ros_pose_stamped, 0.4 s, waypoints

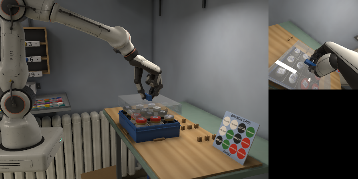R 589 136 177, 0 -1 -100, 96 29 0, 11, tips 21 50 176, 33 82 178, 9 82 177, -14 61 79, -31 59 72. Base. Camera 492 -1003 446, 3 98 -21, 100 -3 -1
pose: {position: {x: 0.5889, y: 0.1359, z: 0.1768}, orientation: {x: 0.598, y: 0.802, z: -0.002, w: 0.002}}
gripper: {position: 0.0110}
thumb: {thumb_x: 0.0213, thumb_y: 0.0500, thumb_z: 0.1761}
index: {index_x: 0.0332, index_y: 0.0821, index_z: 0.1779}
middle: {middle_x: 0.0086, middle_y: 0.0824, middle_z: 0.1771}
ring: {ring_x: -0.0141, ring_y: 0.0611, ring_z: 0.0791}
little: {little_x: -0.0312, little_y: 0.0593, little_z: 0.0719}
base: {forward: 0.0000, left: 0.0000, turn_left: 0.000}

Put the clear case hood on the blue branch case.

pose: {position: {x: 0.5880, y: 0.1389, z: 0.1559}, orientation: {x: 0.597, y: 0.802, z: 0.001, w: -0.001}}
gripper: {position: 0.0000}
thumb: {thumb_x: 0.0235, thumb_y: 0.0668, thumb_z: 0.1707}
index: {index_x: 0.0317, index_y: 0.0732, index_z: 0.1750}
middle: {middle_x: 0.0088, middle_y: 0.0763, middle_z: 0.1742}
ring: {ring_x: -0.0143, ring_y: 0.0615, ring_z: 0.0788}
little: {little_x: -0.0306, little_y: 0.0593, little_z: 0.0719}
base: {forward: -0.0004, left: -0.0001, turn_left: 0.000}
